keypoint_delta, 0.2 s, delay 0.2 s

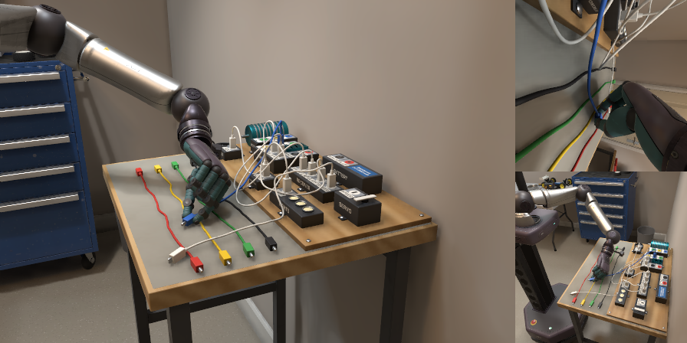R -120 357 767, -40 68 -61, 84 0 -55, 0, tips 12 39 124, 16 59 126, 7 44 67, -10 41 59, -21 40 54. Base. Camera 1190, -1 34 94, 100 2 0

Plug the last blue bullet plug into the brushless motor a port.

R500489501500501500500501500t505521492i504476489m500501497r500501497l500502498 B500500500
